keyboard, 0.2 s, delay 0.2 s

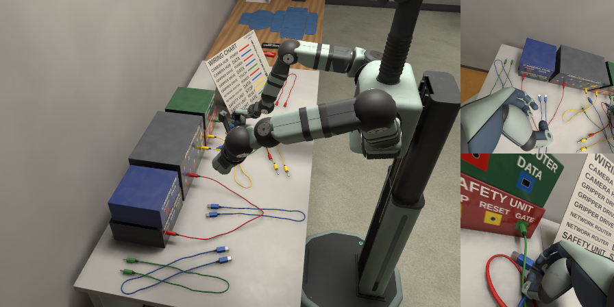R 11 1064 1447, -39 91 -12, -58 -14 80, 10, tips 15 23 91, 15 55 92, 6 36 62, -8 34 55. L -8 716 832, 29 52 80, 69 -69 20, 14, tips 14 -21 90, 14 -58 91, 5 -36 62, -8 -33 55. Base. Camera 1867, -1 65 76, 100 1 0

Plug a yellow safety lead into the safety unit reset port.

R> x9 index 1 -3 0
